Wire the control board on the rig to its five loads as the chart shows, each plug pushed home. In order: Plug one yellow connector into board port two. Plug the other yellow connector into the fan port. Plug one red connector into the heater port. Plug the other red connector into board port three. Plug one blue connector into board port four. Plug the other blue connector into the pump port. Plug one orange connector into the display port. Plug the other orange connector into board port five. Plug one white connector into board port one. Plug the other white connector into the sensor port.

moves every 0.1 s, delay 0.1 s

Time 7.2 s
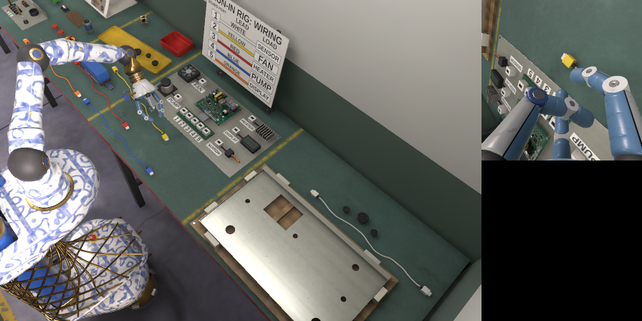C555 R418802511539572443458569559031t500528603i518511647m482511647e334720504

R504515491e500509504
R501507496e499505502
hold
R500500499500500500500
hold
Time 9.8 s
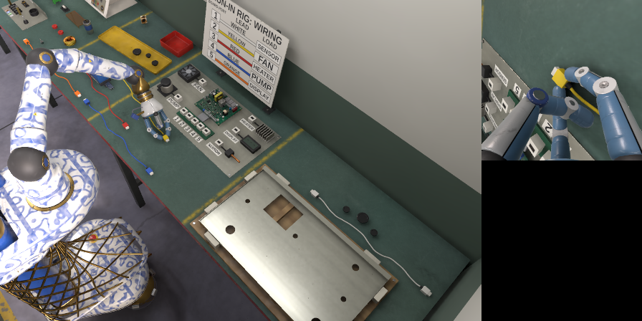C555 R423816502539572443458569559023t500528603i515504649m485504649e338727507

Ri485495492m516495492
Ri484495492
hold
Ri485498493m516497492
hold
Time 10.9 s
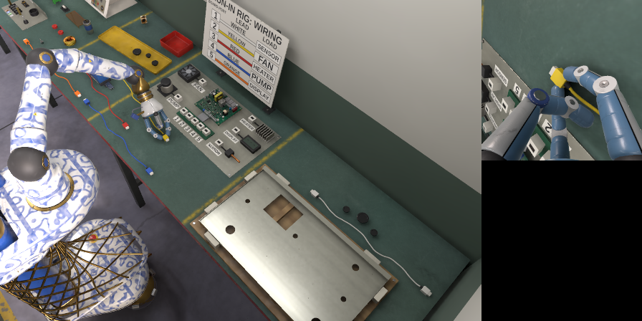C555 R423816502539572443458569559023t500528603i515502648m485502648e338727507

Rt500500499
Ri483498492
Rm517498491
Rt500500501
hold
hold
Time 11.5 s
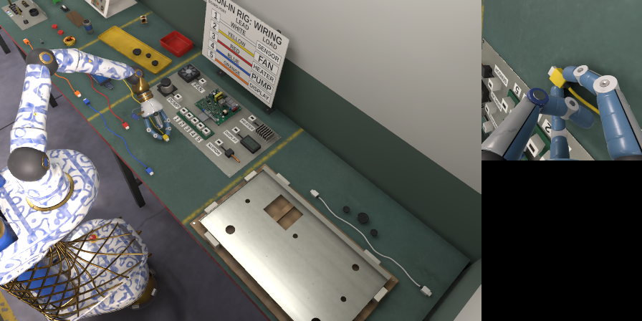C555 R423816502539572443458569559022t500528602i515501647m486501646e338727507

hold
hold
hold
R500490500
R500481500501500500500
R501475499505502497500
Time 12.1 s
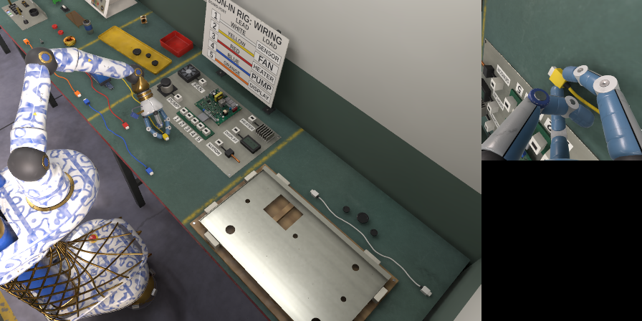C555 R423814502539572443458569559023t500528603i515501647m486501646e337726507

R502475499510504493500e486480491
R502477499513506491500
R502481499514506491500
R502483498515507491500
R503483498516507491500
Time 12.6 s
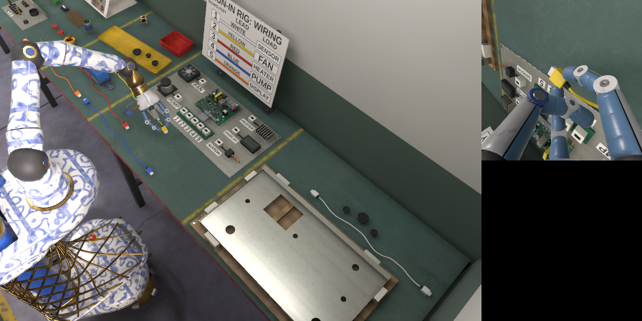C555 R424802502544578455472560575022t500528603i515501647m486501646e332715502

R503483499516507492500
R504484499516507493500
R504484499516507493500
R505484498516507494500
R505485498517507495500
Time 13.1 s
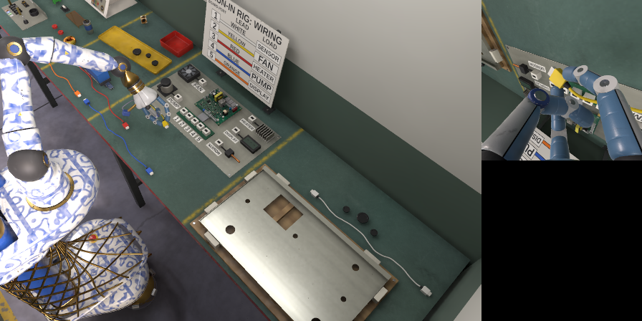C555 R426794502550582473490537592022t500528603i515501647m486501646e328705495

R507485498517507495500
R508486498517507495500
R510488498518507496500e505484485
R512490500518507497500e509484485
R513492502517507497500
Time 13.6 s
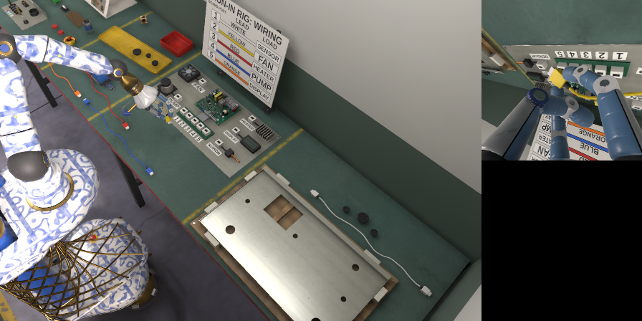C555 R431787502555583492505506600022t500528603i515501647m486501646e328695486

R512495506518507498500
R511497509518507499500
R510498511518507500500
R509500512518507500500
R508501512519506500500
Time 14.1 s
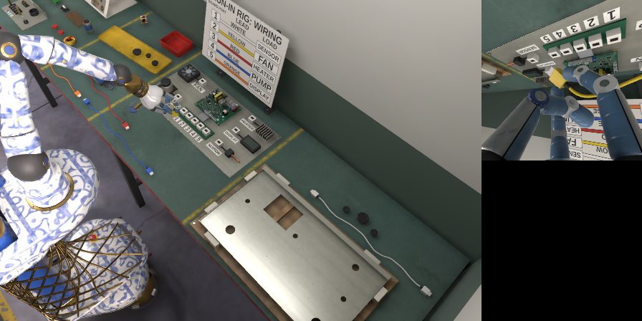C555 R437785507557582511518475595022t500528603i515501647m486501646e337688478

R507502513518506501500
R507502513518506502500
R506504514518506503500
R506504512519506503500
R506505512519505504500
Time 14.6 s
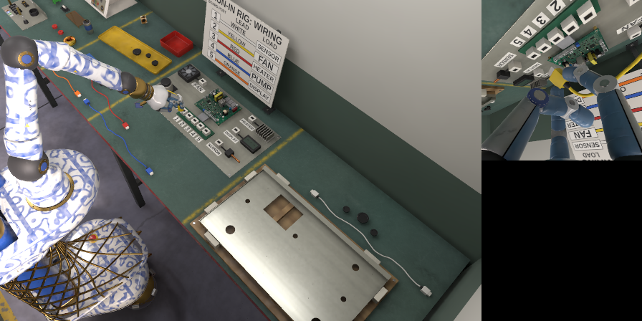C555 R441787514557577530530447579022t500528603i515501647m486501646e353682467

R506506512518505504500
R505508512518505505500
R504511511519504506500
R504514509519504506500
R504522510515503505500
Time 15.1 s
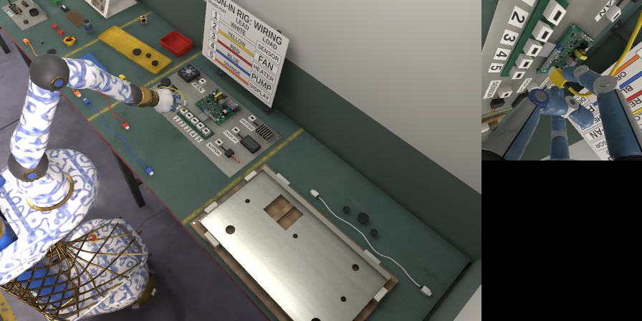C555 R444792520555569547543428555022t500528603i515501647m486501646e376684451

R503530511510501504500
R502529508506500502500
R502521505
R500511503
hold
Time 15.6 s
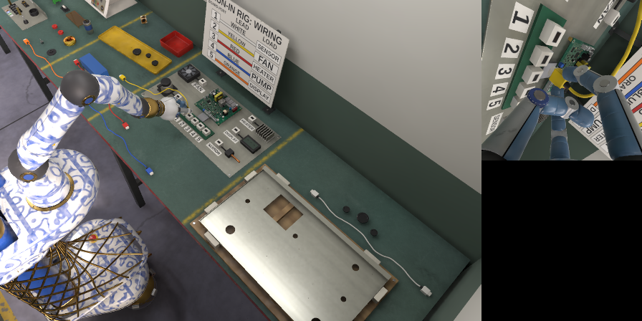C555 R445804524554565554547424544022t500528603i515501647m486501646e392695448

hold
hold
hold
R500504501500499501500
R501507503
R501508502
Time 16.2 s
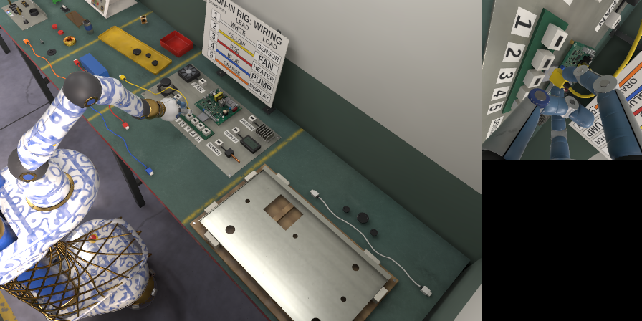C555 R445805524553565554548424545022t500528603i515501647m486501646e394696448

R500508501
R500506500
R500505500
hold
hold
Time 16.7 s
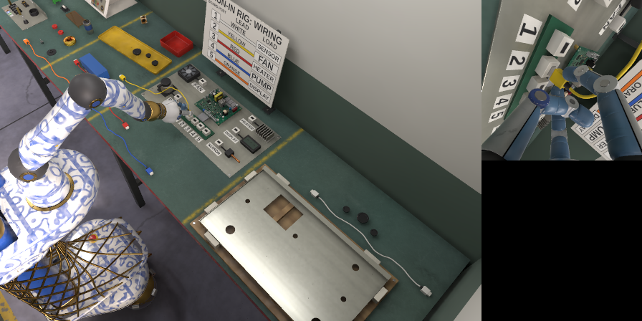C555 R445808525553565555547424545022t500528603i515501647m486501646e396699449

R500501500500500501500
hold
hold
R499503502496500497500
R499504502493500495500
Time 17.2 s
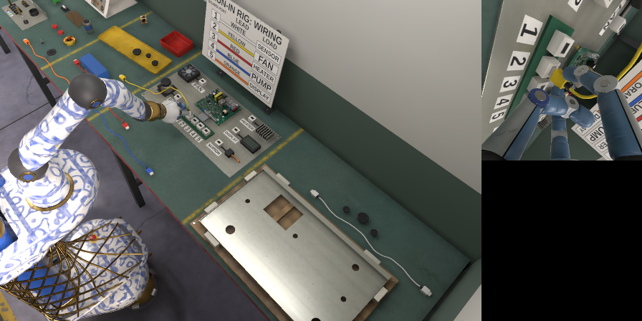C555 R445808524553565554548424545023t500528603i515502647m486502646e396699449

R500504503493500501500
R503503501496501508500
R504503500500501510500
R503504498505500509500
R501505496509500504500
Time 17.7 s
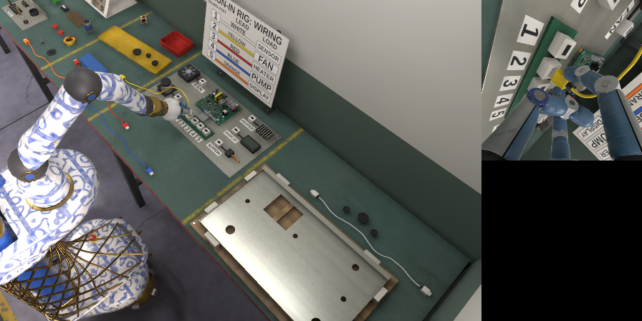C555 R445809525550571550551430550023t500528603i516503647m486503646e393697453

R499505496511500498500
R498505498509500492500
R497505499506500490500
R496504501500500490500
R497504502495501492500
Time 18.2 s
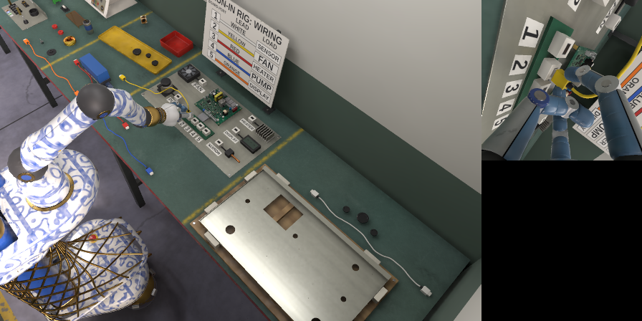C555 R445810524554559560545420538023t500528603i516503647m487504646e402703444

R500503503490501498500
R502502503489501504500
R503502504491500508500
R504502503494500510500
R502503500501500506500
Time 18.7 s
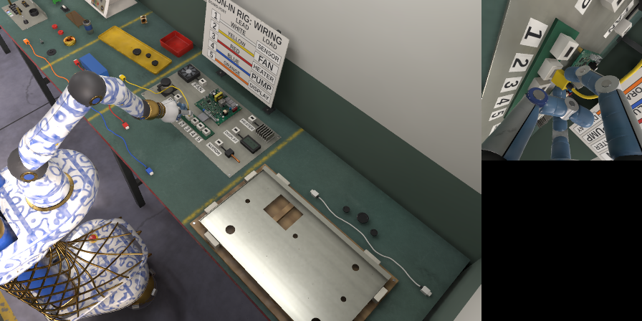C555 R445810525553568551547427549023t500528603i516503647m487504646e395699452

R500504498507500500500
hold
R500504499503500499500
hold
R500503500500500501500
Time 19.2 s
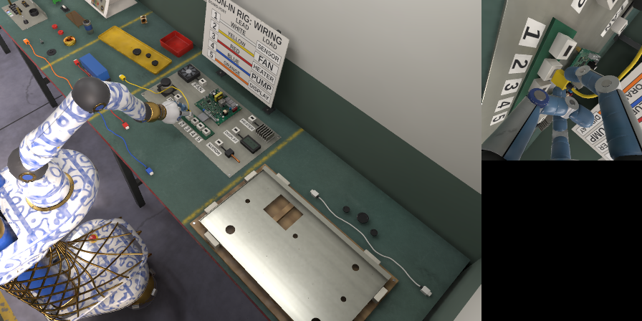C555 R445810525553565555547424544023t500528603i516503647m487504646e398701447

R500503500
hold
R500503500499500500500
R499504501497500498500e499501506
R499504501495500497500
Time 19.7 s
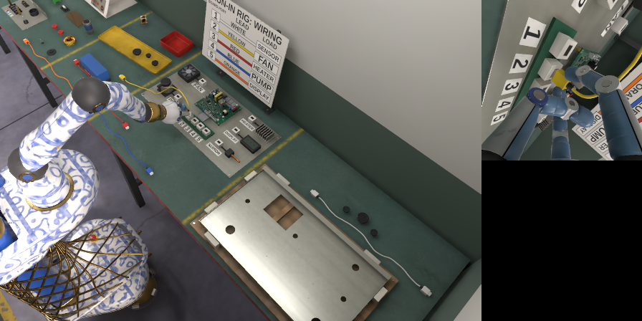C555 R445810525553565554547424545023t500528603i516503647m487504646e398701447

R502503501494501502500
R504503501495501508500
R503503500499500509500
R502503499503500507500
R501505497506500501500
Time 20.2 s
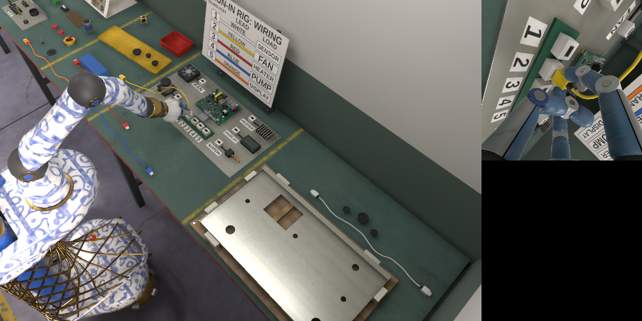C555 R445810525548571551552430549023t500528603i516503647m487504646e396699450

R500506497508500496500
R498506497508500492500
R497505498507500490500
R497504500503500492500
R499503501498501496500
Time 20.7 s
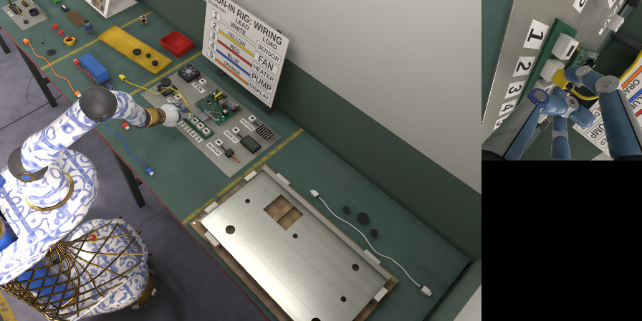C555 R445811524555559559544419539023t500528603i516504647m486504646e403705442

R501502502494501501500
R502501503492500506500
R504501503491500509500
R504501503492500510500
R502502502496500508500
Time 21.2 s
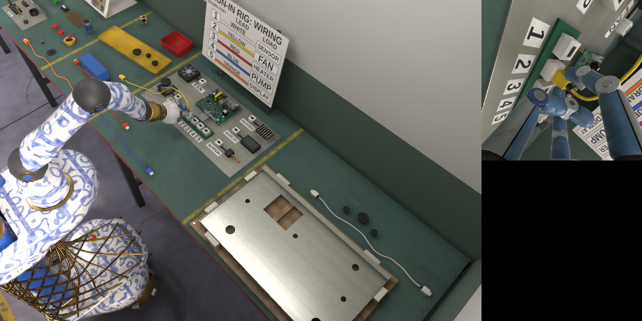C555 R445811524552567553548426547023t500528603i516504647m486503646e399701447

R502503501500501504500
R500505499504501498500
R499505498506500494500
R498506498506500493500e517516486
R499505499504500494500
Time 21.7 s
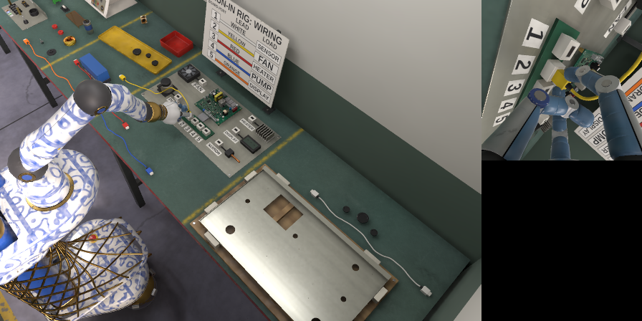C555 R445811524552566555548425544023t500528603i516503647m487503646e400702446

R500504500500500499500
R501503501498500503500
R501502501498500503500
hold
R501503501499500501500
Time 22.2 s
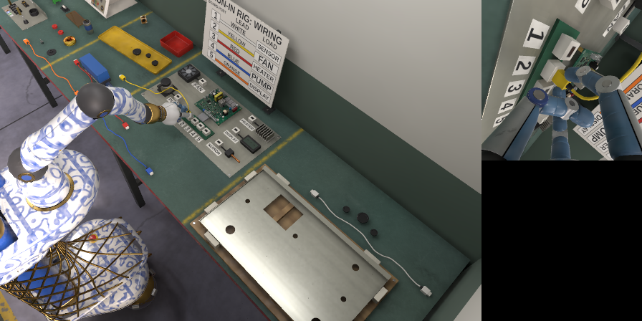C555 R445811524553565555547424544023t500528603i516504647m486503646e401703444

hold
hold
R501500501
R501497501
hold
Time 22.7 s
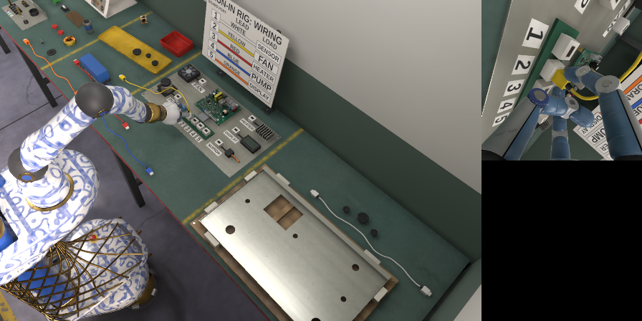C555 R445810524552565555548424545023t500528603i515503647m486503646e401703444

hold
R500499500
hold
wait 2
Rt500500498i508505500m491505499
Rt500500499i509505499m492505499
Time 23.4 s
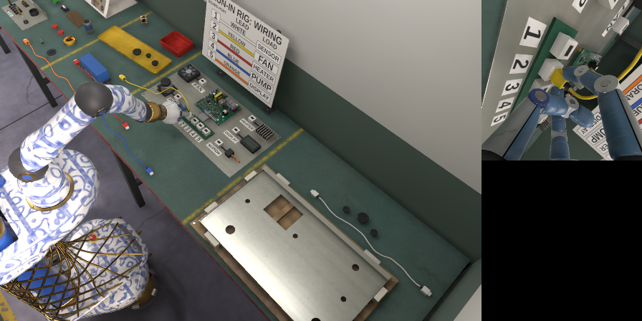C555 R445810524552566555548425545023t500528603i515501647m486501646e400702445

Rm492505499
Rt500500501i505505500m493505500
Ri499504501m500504502
Ri496503501m503504502
hold
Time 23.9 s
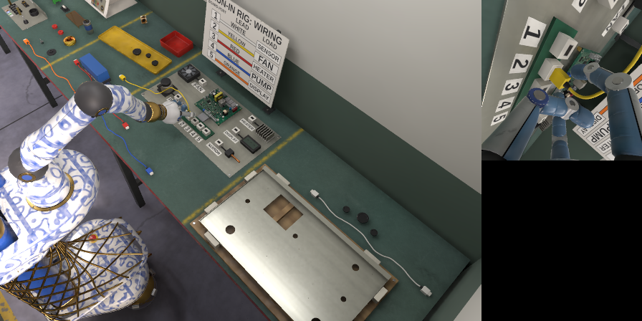C555 R445810524552566555548425545035t500528602i523509646m477508645e400702445

Ri497501500m504501501
Ri498501500
hold
hold
R495494494
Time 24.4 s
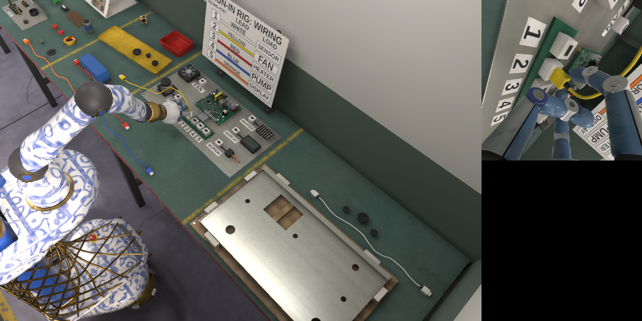C555 R445810524552566555548425545031t500528602i519510647m482510647e400702445

R490487489500500501500
R486479485503502505500
R484475484505503510500
R486473484506504514500
R489472487507505516500
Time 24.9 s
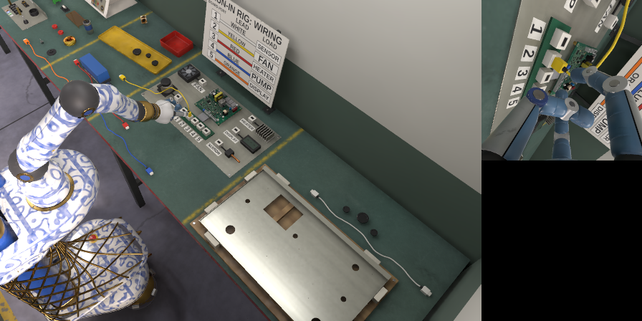C555 R439801518548568556556427540031t500528602i519510647m482510647e394694438

R490473491507505517500
R489473495506505517500
R485477503506505518500
R482482511505506518500
R481488517505506518500
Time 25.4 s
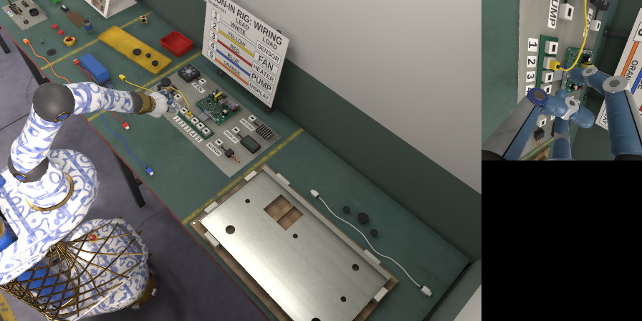C555 R432788516532573560579445525031t500528602i518510647m482510647e384685427

R480493521504506518500
R480498522504506518500
R480500523503506517500
R481501523502506517500
R481501524502506518500
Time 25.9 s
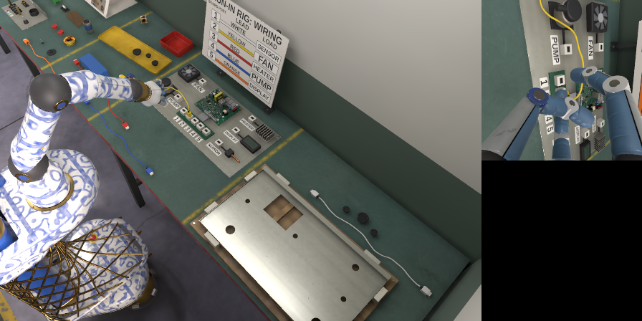C555 R421786527515577562595471512031t500528603i518510647m482510647e381684433

R481501523502506518500
R481502523501506518500
R481502523500506518500
R481502524500506517500
R482501523499506517500
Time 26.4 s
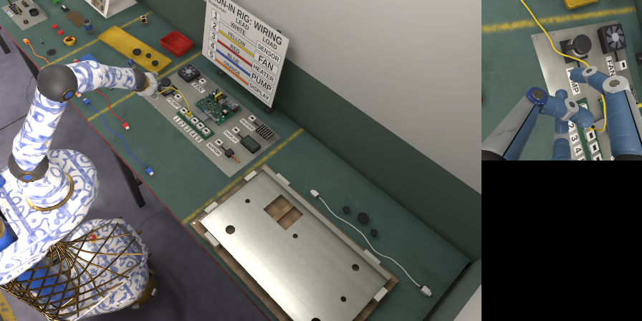C555 R410787539496578562600504501031t500528602i518510647m482510647e382686443

R482501523499506517500
R481502524498506517500
R481502523497506517500
R481502524497506517500
R481502524497507517500
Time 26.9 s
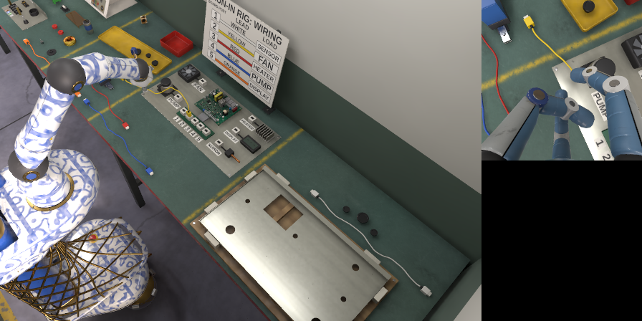C555 R400788552479577560593534489031t500528602i518510647m482510647e383690454

R481502524496506517500
R481503523495506517500
R481506523495506517500
R482508522495506517500
R482510522494506516500
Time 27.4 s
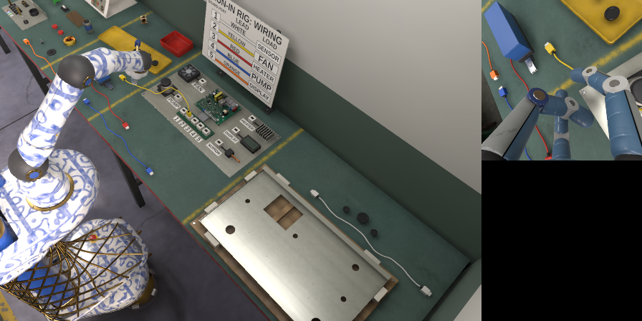C555 R390789563464574557579557477031t500528602i518510647m482510647e385697465

R482513521493506516500
R483517519493505516500
R484521517493505515500
R484528516494504512500
R484532516496503508500
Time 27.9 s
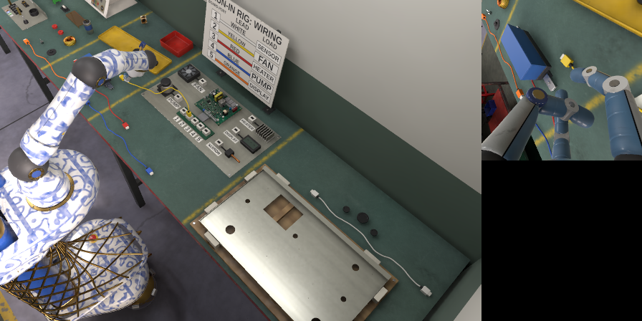C555 R379799574447567552554574460031t500528602i518510647m482510647e388709477

R487527513498502504500
R491517508
R495508503
hold
hold
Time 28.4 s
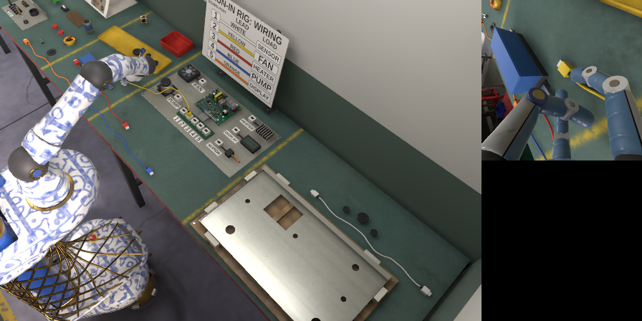C555 R374809579444566551549575456031t500528602i518510647m482510647e388719484

hold
hold
hold
R493506507500499500500
R486513513499499500500
R486516512499499500500
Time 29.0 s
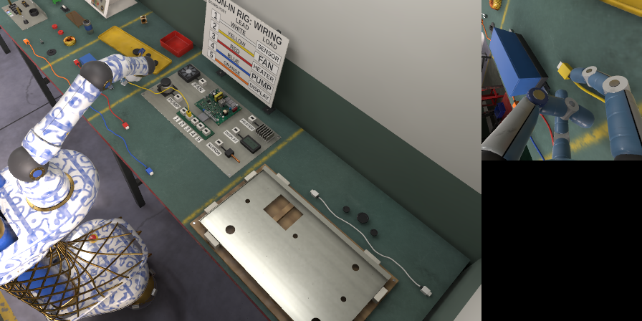C555 R372810580444566550550575457031t500528602i518510647m482510647e388720485

R491513507
R496508503
R497505502
hold
hold
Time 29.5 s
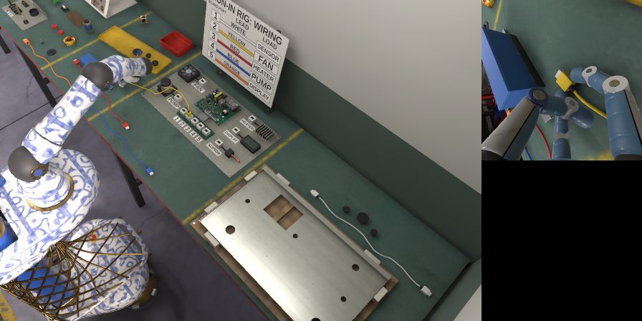C555 R369816583444566549550575457031t500528602i518510647m482510647e387725489

hold
Ri489494499m511494498
hold
Ri489494498m512494498
Ri486494496m513495497
Ri484495495m516497496
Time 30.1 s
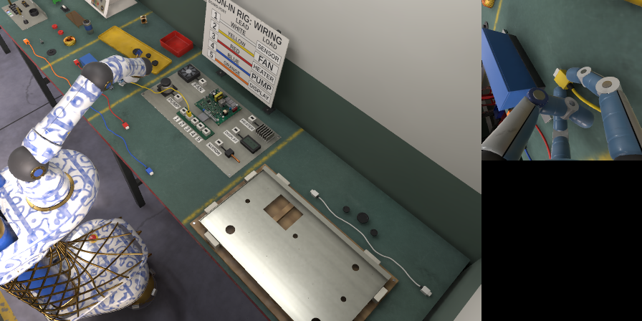C555 R369816583444566550550575457025t500528602i516506648m485505648e386725489

Ri484497495m516498495
hold
hold
hold
hold
Ri492499497m508499497
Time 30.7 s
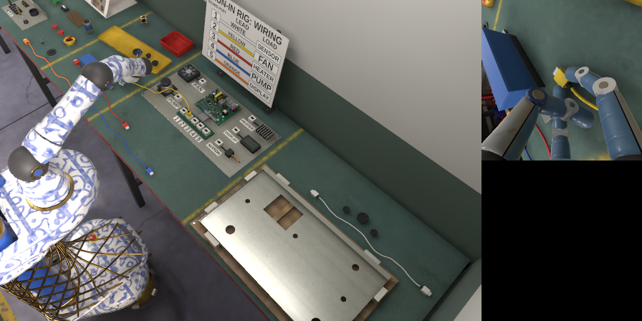C555 R369816583444566550550575457024t500528602i515505649m485505650e386725489

Ri485495492m515495492
hold
Rm515496493
Ri486499494m514499494
hold
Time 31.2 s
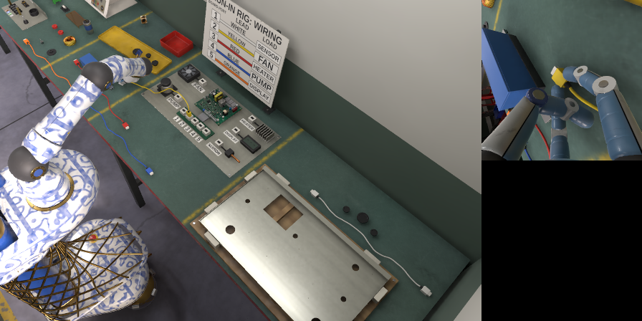C555 R369816583444566550550575457023t500528602i515502648m485502648e386725489

hold
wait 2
Ri484497492m516497492
Ri483496491m517496491
hold
Ri483498492m517498492
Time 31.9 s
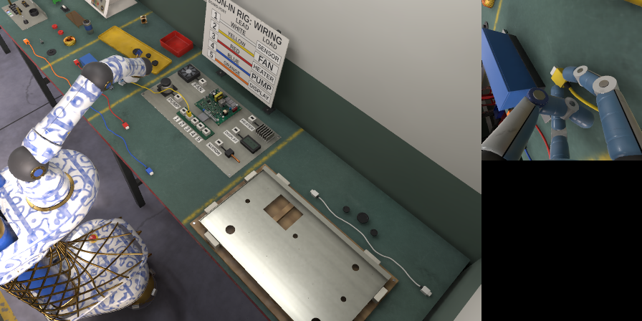C555 R369816583444566550550575457023t500528602i515501647m485501648e386725489

hold
hold
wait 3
R500490500
R500479499
R502464495502498496500
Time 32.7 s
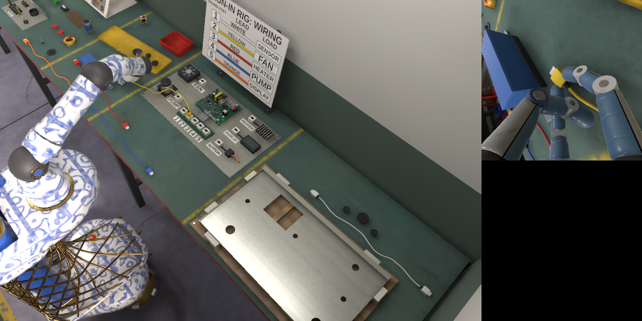C555 R369813584444566550550575456022t500528603i515501647m485501647e386724489

R504454491504497492500
R505448487506496488500
R506447485506495487500
R507448483505495486500
R508450480505495486500
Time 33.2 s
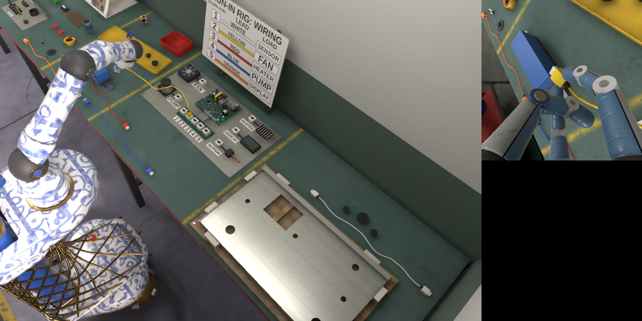C555 R371789578453571553565568466023t500528602i515501647m485501647e381705479

R510453476505494486500
R513457471504494486500
R517465464504494486500
R519472459503494486500
R524478457503494485500
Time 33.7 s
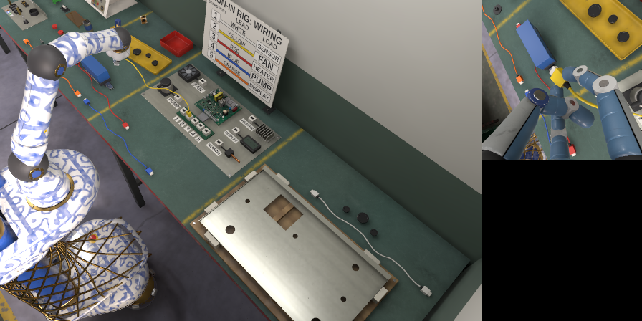C555 R379767563468576556583551479022t500528603i515501647m485501647e370686462

R527481458502494485500
R532482461502493486500
R536481465501493486500
R540480469501494485500
R541480472501494485500
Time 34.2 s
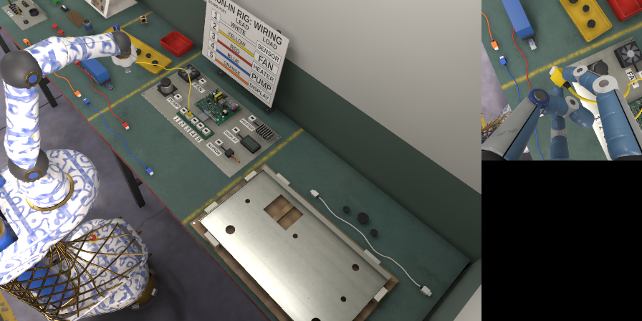C555 R395757543482580557596528491023t500528602i515501647m485501647e362677446

R542479473501494485500
R542479474500494485500
R542480474499494485500
R543481476499494485500
R547485484499494485500
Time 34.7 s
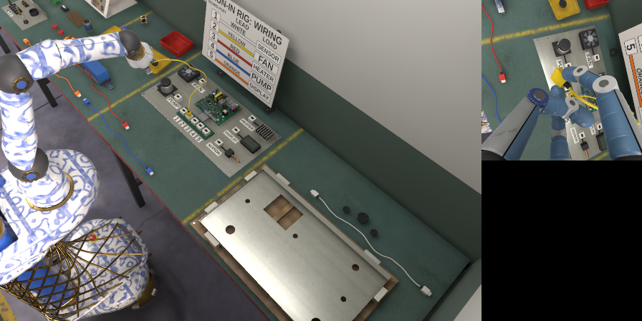C555 R415747530497582557600503501023t500528602i515501647m485501647e359675440

R549490496499494485500
R546499512498494485500
R541507526498494484500
R536513537498494484500
R531516541498494485500
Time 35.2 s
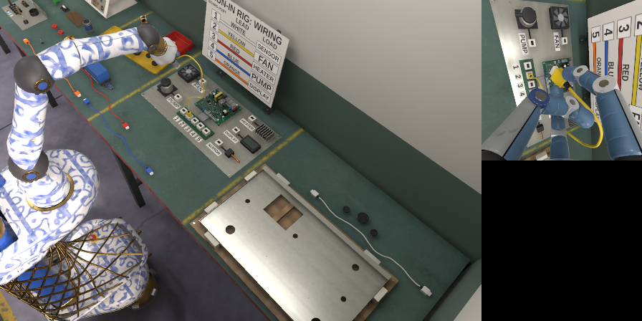C555 R440744531512582555596477513023t500528602i515501647m485501647e370679445

R528518543498495485500
R526520543497495484500
R521524543497494484500
R516529543497494485500
R508535540496495485500
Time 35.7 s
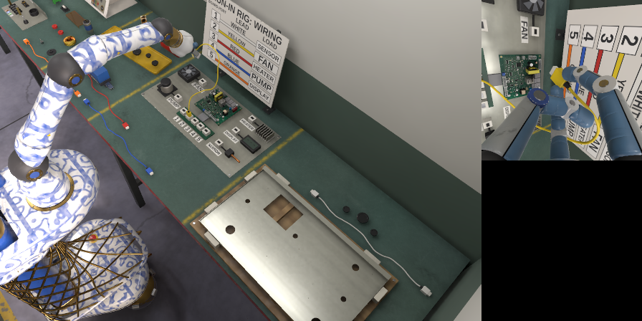C555 R456756554529580552584452527022t500528602i515501647m485501647e381692461

R500541536495495485500
R496545530495495485500
R495549523495495485500
R495552516495495486500
R495553512494495487500
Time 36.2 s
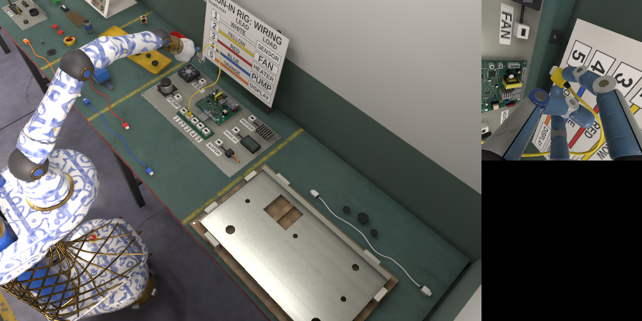C555 R457779569544575548566436540023t500528602i515501647m485501647e381704478

R497553509495496490500
R497550507497497493500
R498538504499499496500
R498524502
R498511501
